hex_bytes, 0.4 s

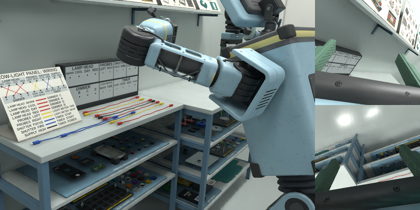R 338 162 1389, 0 100 0, -70 0 -72, 110. L -35 18 1378, -37 -15 92, 89 -36 30, 110. Base. Camera 1338, 1 27 96, 100 -5 0

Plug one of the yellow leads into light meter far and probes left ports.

80080080080080080000061E54D605C105E478A000800800800
